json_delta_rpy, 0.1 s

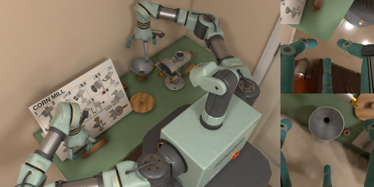R 606 -251 211, 0 1 -100, -1 100 1, 142, tips 0 -79 147, 69 40 146, -68 40 147. L 357 301 210, -1 0 -100, -52 -85 1, 45, tips 0 30 146, 26 -15 147, -26 -15 147. Base. Camera -187 478 1227, 46 -41 -79, -67 -75 0

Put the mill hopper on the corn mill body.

{"right": {"position": {"x": 0.9, "y": 1.2, "z": -7.4}}}
